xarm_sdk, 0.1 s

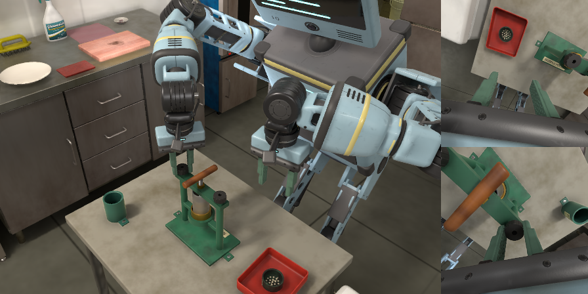R 555 -75 193, 0 -1 -100, 87 -48 0, 28. L 487 169 258, 0 0 -100, 20 -98 0, 55. Base. Camera 1035 571 857, -55 -58 -60, -73 69 0
right.set_servo_cartesian([554.9, -74.7, 193.3, 179.9, 0.5, 61.0])
right.set_gripper_position(217)
left.set_servo_cartesian([486.7, 169.4, 258.3, -179.8, 0.2, 11.6])
left.set_gripper_position(428)
base.move(0.0, 0.0, 0.0)

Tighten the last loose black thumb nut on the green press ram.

right.set_servo_cartesian([554.9, -74.7, 193.3, 179.9, 0.5, 63.3])
right.set_gripper_position(0)
left.set_servo_cartesian([486.7, 169.3, 258.1, -179.8, 0.2, 11.6])
base.move(0.1, 0.0, 0.0)
